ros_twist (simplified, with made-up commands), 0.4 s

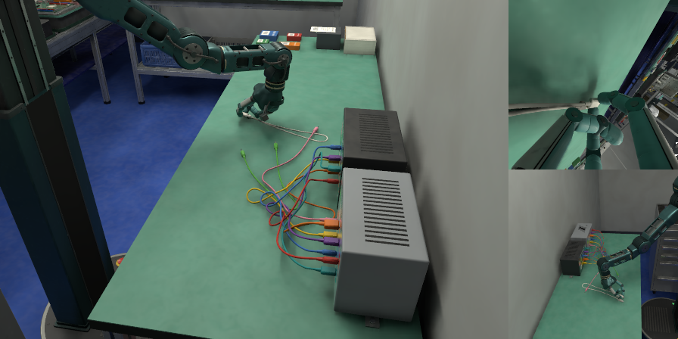R 407 326 873, -66 27 -70, -65 27 71, 24, tips 0 30 107, 15 8 152, -13 7 151. Base. Camera 660 -893 1488, -15 82 -56, 98 18 -1

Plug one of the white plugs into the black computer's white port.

twist: {linear: {x: 0.004, y: 0.033, z: -0.006}, angular: {x: 0.01, y: 0.01, z: -0.20}}
gripper: {position: 0.010}
thumb: {thumb_x: 0.000, thumb_y: 0.000, thumb_z: 0.000}
index: {index_x: 0.000, index_y: 0.000, index_z: 0.000}
middle: {middle_x: 0.000, middle_y: 0.000, middle_z: 0.000}
cmd_vel: {linear: {x: 0.000, y: 0.000}, angular: {z: 0.000}}
